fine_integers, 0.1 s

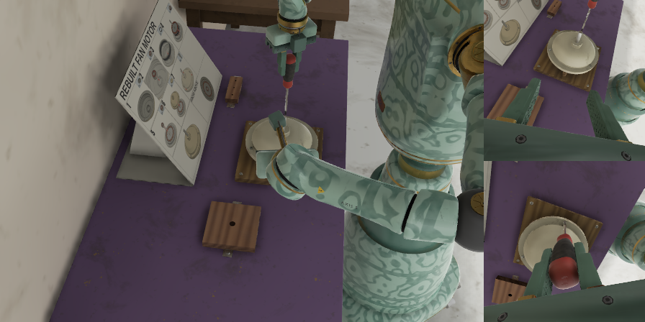R 366 -90 222, 0 0 -100, -92 -38 0, 26. L 415 242 258, 0 -76 -64, -100 0 1, 60. Base. Camera 529 1022 1090, -3 -68 -73, -100 4 0
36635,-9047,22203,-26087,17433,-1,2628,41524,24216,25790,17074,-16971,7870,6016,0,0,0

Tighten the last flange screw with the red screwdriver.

36774,-8942,22095,-29628,10203,-95,49,41501,24231,25768,17053,-16981,7867,6016,5,10,2
